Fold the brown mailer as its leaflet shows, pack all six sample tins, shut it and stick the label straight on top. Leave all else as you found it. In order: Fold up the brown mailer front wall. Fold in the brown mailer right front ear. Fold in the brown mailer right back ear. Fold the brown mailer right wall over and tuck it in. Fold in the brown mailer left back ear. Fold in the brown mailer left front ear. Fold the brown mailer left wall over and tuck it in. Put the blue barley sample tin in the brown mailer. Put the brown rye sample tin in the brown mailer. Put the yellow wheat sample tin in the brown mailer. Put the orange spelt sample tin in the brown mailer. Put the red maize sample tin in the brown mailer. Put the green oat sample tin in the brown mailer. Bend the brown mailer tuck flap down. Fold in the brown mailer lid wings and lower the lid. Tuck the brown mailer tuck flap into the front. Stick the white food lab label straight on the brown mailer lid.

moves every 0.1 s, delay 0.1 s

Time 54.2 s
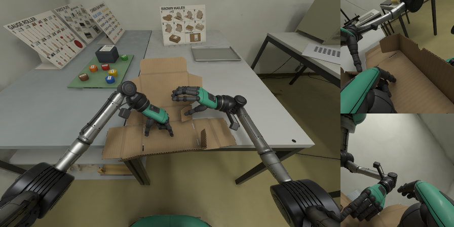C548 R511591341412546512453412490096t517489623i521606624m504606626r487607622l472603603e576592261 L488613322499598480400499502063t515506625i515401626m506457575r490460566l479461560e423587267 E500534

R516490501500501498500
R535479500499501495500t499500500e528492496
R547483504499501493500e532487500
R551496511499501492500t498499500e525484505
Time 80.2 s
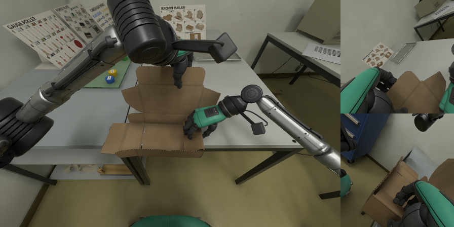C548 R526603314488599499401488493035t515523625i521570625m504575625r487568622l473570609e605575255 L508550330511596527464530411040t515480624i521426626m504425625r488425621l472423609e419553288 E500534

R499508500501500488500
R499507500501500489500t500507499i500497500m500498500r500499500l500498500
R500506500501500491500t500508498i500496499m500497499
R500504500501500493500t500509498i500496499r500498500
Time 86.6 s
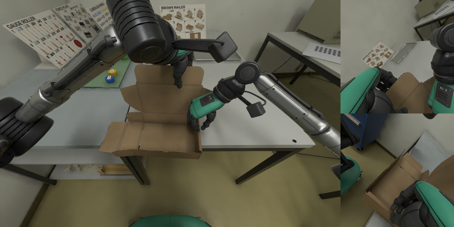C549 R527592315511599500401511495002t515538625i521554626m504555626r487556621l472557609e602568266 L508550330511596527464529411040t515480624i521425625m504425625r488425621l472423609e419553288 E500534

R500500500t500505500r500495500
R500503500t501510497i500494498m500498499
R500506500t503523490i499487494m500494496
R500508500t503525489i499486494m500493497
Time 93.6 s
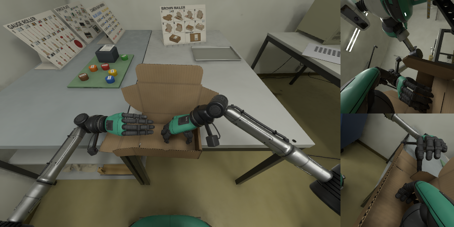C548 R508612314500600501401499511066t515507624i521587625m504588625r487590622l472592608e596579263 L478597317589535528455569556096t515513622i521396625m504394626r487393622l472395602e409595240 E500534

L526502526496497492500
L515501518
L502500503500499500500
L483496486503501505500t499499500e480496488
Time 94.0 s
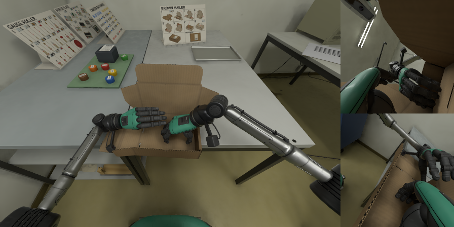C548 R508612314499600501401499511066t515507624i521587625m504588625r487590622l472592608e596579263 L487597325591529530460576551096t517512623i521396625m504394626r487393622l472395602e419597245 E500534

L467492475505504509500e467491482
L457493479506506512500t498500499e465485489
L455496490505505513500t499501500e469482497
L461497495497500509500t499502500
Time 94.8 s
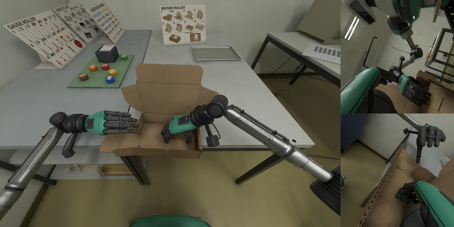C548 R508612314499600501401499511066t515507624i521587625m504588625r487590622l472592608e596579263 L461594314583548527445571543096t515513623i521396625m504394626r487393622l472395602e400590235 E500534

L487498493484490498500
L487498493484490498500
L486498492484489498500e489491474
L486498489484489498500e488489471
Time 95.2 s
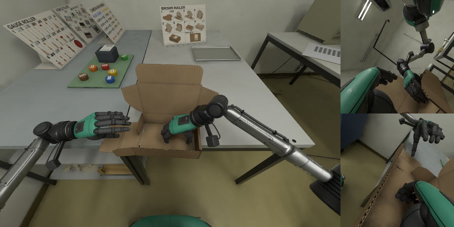C548 R508612314499600501401499511066t515507624i521587625m504588625r487590622l472592608e596579263 L455593311580552528442580517096t515512623i521396625m504394626r487393622l472395602e396588224 E500534

L488498482485491498500e491488466
L491499467491494498500e496488457
L495500458
L498501471
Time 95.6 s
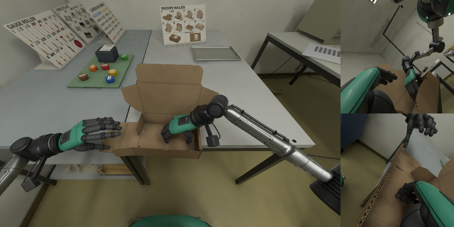C548 R508612314499600501401499511066t515507624i521587625m504588625r487590622l472592608e596579263 L451592300578555528443582497096t515512623i521396625m504394626r487393622l472395602e393583210 E500534

L500500490
hold
hold
L511501500
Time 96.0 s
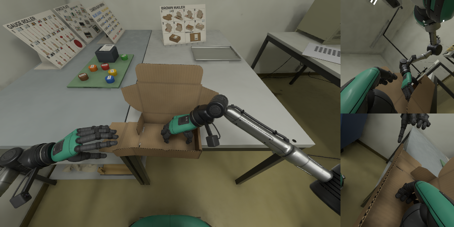C549 R508612314499600501401499511066t515507624i521588625m504588625r487590622l472592608e596579263 L451592295579555528444583497096t515512623i521396625m504394626r487393622l472395602e394581202 E500534

L521501500
L525500504
L523499511e499504513
L517500523500501500500
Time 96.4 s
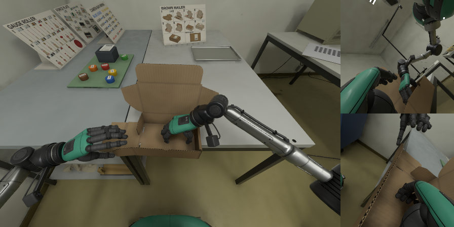C548 R508612314499600501401499511066t515507624i521587625m504588625r487590622l472592608e596579263 L459592296579555528444583497096t515512623i521396625m504394626r487393622l472395602e395583203 E500534

L512502533500502500500
L515503535500505499500
L522503531500509498500
L529502521501513497500
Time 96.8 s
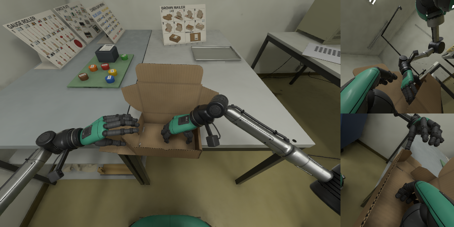C549 R508612314499600501401499511066t515507624i521587625m504588625r487590622l472592608e596579263 L465593308581554523444583500096t516513623i521396625m504394626r487393622l472395602e395586217 E500534

L534502511501515497500t499499500
L535502498501516496500e517508530
L533503488501515496500t499498500e514506520
L527504479500513497500t499498501
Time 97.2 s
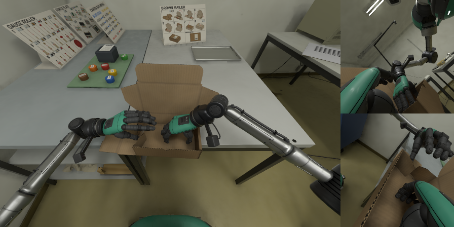C548 R508612314499600501401499511066t515507624i521587625m504588625r487590622l472592608e596579263 L479594310587550505450586513096t515513622i521396625m504394626r487393622l472395602e402591234 E500534

L521504474500510498500
L512503481t500498501
L503501496
L490495515499495501500
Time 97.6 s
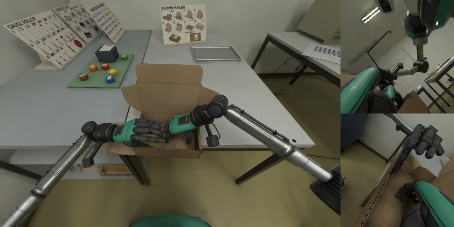C548 R508612314499600501401499511066t515507624i521587625m504588625r487590622l472592608e596579263 L486595301588548496454587519096t513511623i521396625m504394626r487393622l472395602e405593234 E500534

L479491527499490502500t502501499
L470490526500486503500
L466493518500484503500t501501500
L462496508499484503500t500501500e480488474
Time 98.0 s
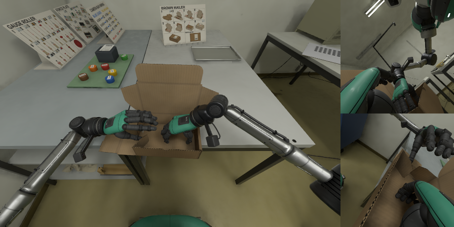C549 R508612314499600501401499511066t515507624i521587625m504588625r487590622l472592608e596579263 L477592310586551508449585511096t515511623i521396625m504394626r487393622l472395602e402591234 E500534

L459499501499485503500e480486469
L455502496500489501500e484487471
L453504494500494500500
L453506493500496499500
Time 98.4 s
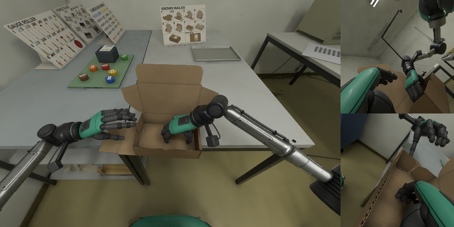C548 R508612314499600501401499511066t515507624i521588625m504588625r487590622l472592608e596579263 L459592311581553524445584501096t515512623i521396625m504394626r487393622l472395602e395586223 E500534

L453506493500497499500
L453506493499498499500e492492489
L455505493499498500500e492491492
L472504496e496495496
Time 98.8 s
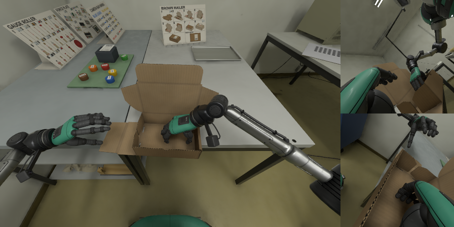C549 R508612314499600501401499511066t515507624i521587625m504588625r487590622l472592608e596578263 L439593307581552528446584498096t515512623i521396625m504394626r487393622l472395602e392583216 E500534

L490502499500500500500e499498499
hold
hold
hold
L500500501
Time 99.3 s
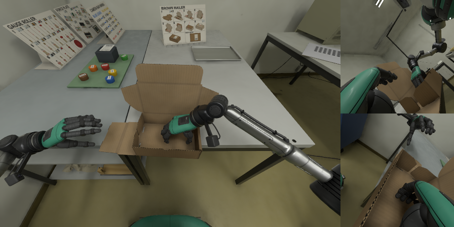C548 R508612314499600501401499511066t515507624i521587625m504588625r487590622l472592608e596579263 L434594306581552528446584498096t515512623i521396625m504394626r487393622l472395602e391582215 E500534

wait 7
L498522500
L498541499
L507540498e510511503
L516524499e507507500
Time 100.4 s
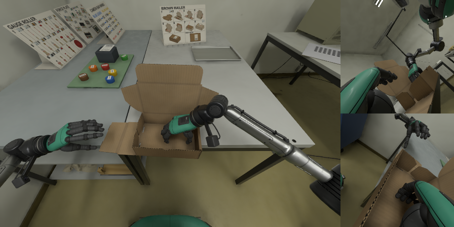C548 R508612314500600501401499511066t515507624i521588625m504588625r487590622l472592608e596579263 L434602306581552528446584498096t515512623i521396625m504394626r487393622l472395602e393584216 E500534

L520502500e503502496
L518482500e499498493
L513467500e494493492
L511460500e492491493
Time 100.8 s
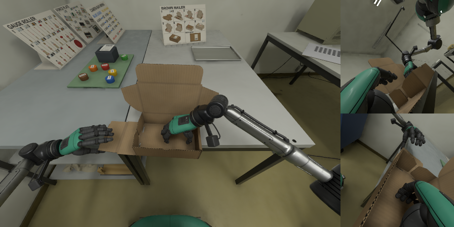C548 R508612314499600501401499511066t515507624i521587625m504588625r487590622l472592608e596579263 L441605306581552528446584498096t515513622i521396625m504394626r487393622l472395602e394585215 E500534

L513458501e492491495
L516459501e493492497
L522462500e495494499
L527465500t501498501e496496501
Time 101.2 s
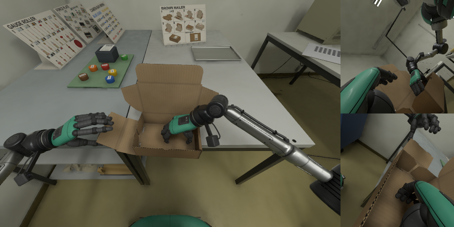C548 R508612314499600501401499511066t515507624i521587625m504588625r487590622l472592608e596579263 L446588305580553528446584498096t515513622i521396625m504394626r487393622l472395602e391582213 E500534

L532470500e497498503
L535475499e498499505
L538481499t500496501e499500507
L541486499e501502509
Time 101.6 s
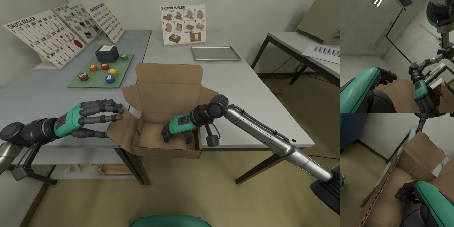C549 R508612314499600501401499511066t515507624i521587625m504588625r487590622l472592608e596579263 L459575305580553528446584498096t516514623i521396625m504394626r487393622l472395602e389580214 E500534

L543491498e502504511
L541494498e502504512
L526497499t500498500
hold
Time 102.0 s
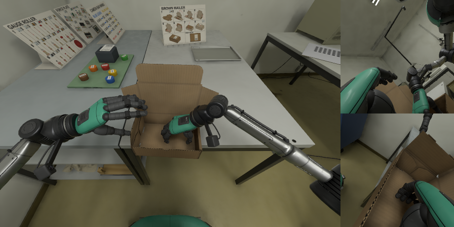C548 R508612314499600501401499511066t515507624i521587625m504588625r487590622l472592608e596579263 L476571304580553528446584498096t515512623i521396625m504394626r487393622l472395602e389581219 E500534

hold
Lt501496501
L501501501
hold
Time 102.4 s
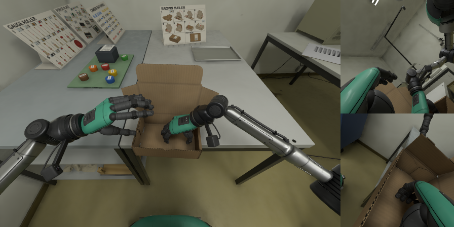C548 R508612314499600501401499511066t515507624i521587625m504588625r487590622l472592608e596579263 L478570304580552528446584498096t515511623i521396625m504394626r487393622l472395602e390581220 E500534

hold
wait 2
Lt502497500
hold
hold
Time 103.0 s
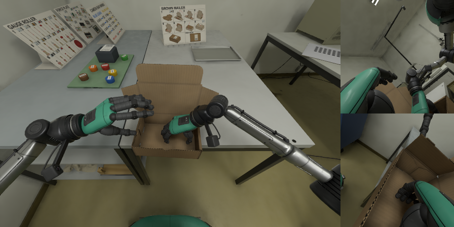C548 R508612314499600501401499511066t515507624i521587625m504588625r487590622l472592608e596579263 L479570304580552528446584498096t515510623i521396625m504394626r487393622l472395602e390581220 E500534

L486501503t500489503i500503501m500503500r500503500l500502501
L472503504t500485502i500509500m500509499r500509500l500506504
L465505504t500483501i500511500m500512499r500511500l500508504
L465506504t499489500i500510500m500511500r500511500l500507504e498497491
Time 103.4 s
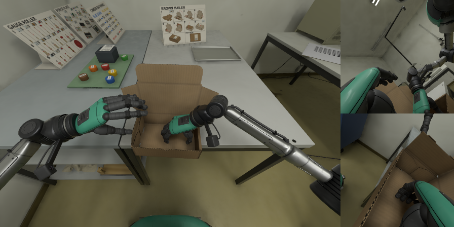C548 R508612314499600501401499511066t515507624i521588625m504588625r487590622l472592608e596579263 L473571304580552528446584498088t516502625i521400626m504397626r488397622l472398603e390581218 E500534

L465508504t500491500i500510500m500512501r500511500l501508503e497496493
L465510504t500504500i500512500m500513500r500511500l500510502e498497494
L465512505499501501500i500511500m500512500r500511500e497496498
L466512506498502502500i500511500m500512500r500512500l500511501
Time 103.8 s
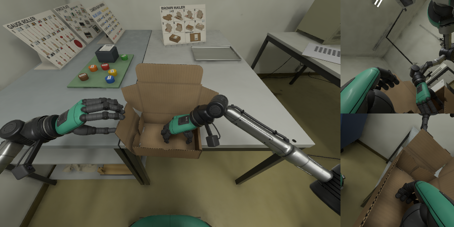C548 R508612314499600501401499511066t515507624i521588625m504588625r487590622l472592608e596579263 L458573305581552528446584498062t515490625i521414626m504413626r488411622l473410608e389580214 E500534

L467512508496503504500t500494500i500501500m500499500r500506500l500505500
L467512510495504506500t501477498i500506499m500501499r500504500l500504500
L467511511494504507500t502460492i499514497m500506498r500502500l500503500e493493518
L468511512493505507500t500502500i500504500m500505500r500504500l500504500e495494520
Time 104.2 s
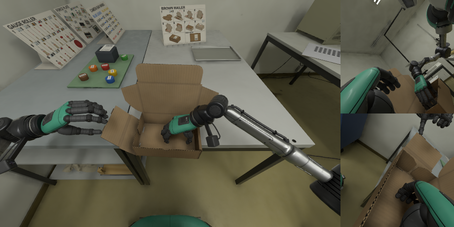C548 R508612314499600501401499511066t515507624i521588625m504588625r487590622l472592608e596579263 L444579308579557523442582496053t515488625i521422625m504419625r488421622l473419609e387577217 E500534

L469513512493505508500t499509502m500504501
L471515512494505508500t499510503i501496501m500499501
L477521511495505507500t499501500i500498500m500501500
L485528510496504505500i500499500
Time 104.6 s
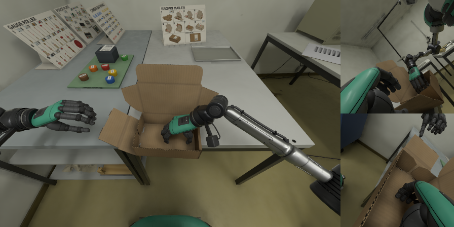C548 R508612314499600501401499511066t515507624i521588625m504588625r487590622l472592608e596579263 L431584312574566512434575494042t515483625i521427625m504425625r488425622l472423609e384574226 E500534

L494533508498503504500
L502533506499503502500
L516522504e506507506
L529509501
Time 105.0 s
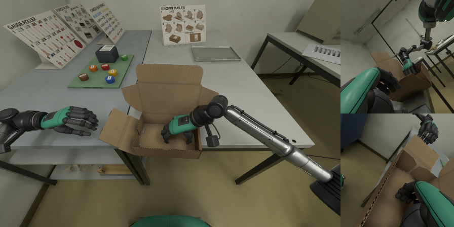C548 R508612314499600501401499511066t515507624i521588625m504588625r487590622l472592608e596579263 L427597315571570505430571494040t515481624i521426625m504425625r488425622l472423609e387576233 E500534

L536498499
L537492499
L534487499
L532483499
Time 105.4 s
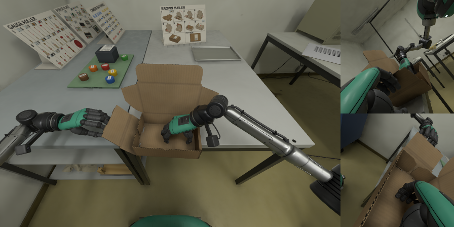C548 R508612314499600501401499511066t515507624i521587625m504588625r487590622l472592608e596579263 L440598315571571505429571495040t515481624i521426625m504425625r488425622l472423609e388578232 E500534

L533483498e499500500
L534486498500500500500
L535491498
L535494499500500501500m499500501
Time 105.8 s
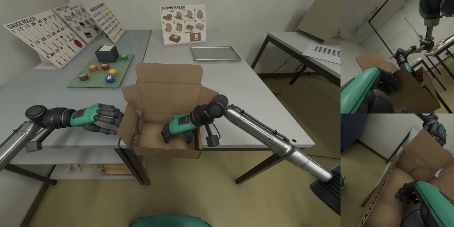C549 R508612314499600501401499511066t515507624i521587625m504588625r487590622l472592608e596579263 L454591313570571505429570495040t515481624i521426625m504426625r488425622l472423609e388579232 E500534

L526497502500502506500
L515498505500504512500
L509499505500505515500i500496501
L509501505500505516500m501500499
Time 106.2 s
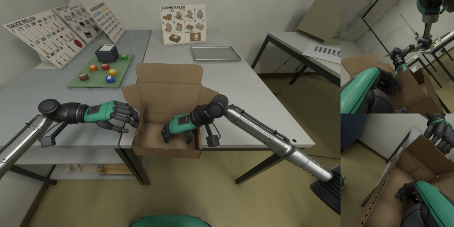C549 R508612314499600501401499511066t515506624i521587625m504588625r487590622l472592608e596579263 L465589314564577503423564497038t515481624i521429625m503426626r488425622l472423609e389578237 E500534

L511503504500506517500i500495501
L512506503500506517500
L511511503501507515500
L510515503501508514500i500496500
